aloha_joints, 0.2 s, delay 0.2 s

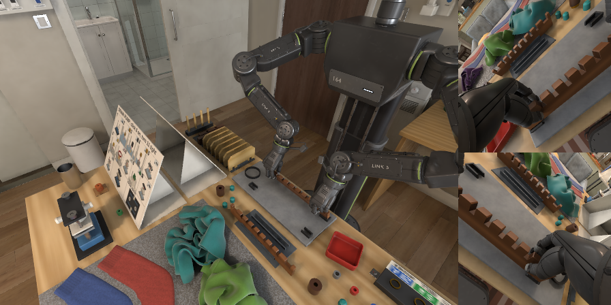R joints 74 27 -120 111 37 -66 105, 365 -63 46, -26 0 -96, 96 1 -26, 7, tips 13 30 105, 19 49 106, 5 49 106, -8 35 47, -18 35 43. L joints 71 43 -118 117 33 -63 97, 365 139 48, -26 0 -97, -97 0 26, 7, tips 12 -30 105, 20 -49 106, 4 -49 105, -9 -35 47, -18 -35 42. Torso joints 818. Base. Camera 907 366 734, -45 -62 -65, -80 60 -2
[1.240, 0.743, -2.052, 2.034, 0.570, -1.107, 1.691, 0.08, 0.012, -0.030, 0.105, 0.020, -0.049, 0.106, 0.004, -0.049, 0.105, -0.009, -0.035, 0.047, -0.018, -0.035, 0.042, 1.291, 0.480, -2.103, 1.946, 0.647, -1.149, 1.833, 0.08, 0.013, 0.030, 0.105, 0.019, 0.049, 0.106, 0.005, 0.049, 0.106, -0.008, 0.035, 0.047, -0.018, 0.035, 0.043, 0.818, 0.000, 0.000, 0.000]

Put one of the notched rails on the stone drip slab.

[1.137, 0.758, -2.079, 2.110, 0.190, -1.230, 1.875, 0.00, 0.015, -0.051, 0.096, 0.018, -0.038, 0.102, 0.004, -0.037, 0.099, -0.009, -0.035, 0.047, -0.018, -0.035, 0.042, 1.214, 0.471, -2.154, 2.017, 0.308, -1.306, 2.025, 0.00, 0.014, 0.051, 0.096, 0.018, 0.038, 0.101, 0.005, 0.038, 0.100, -0.008, 0.034, 0.048, -0.018, 0.035, 0.043, 0.817, 0.000, 0.000, 0.000]
